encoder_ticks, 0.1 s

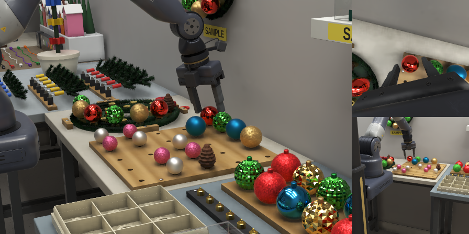R joints 4 49 80 2 37 -35, 609 -38 47, 24 0 -97, 48 -87 12, 62. Torso joints 474. Base. Camera -32 -1342 423, 37 89 -26, 92 -40 -4
2099,2602,2964,2067,2466,1648,62,474,0,0,2048

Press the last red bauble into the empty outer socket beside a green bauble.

2099,2619,2965,2068,2447,1647,62,474,0,0,2048
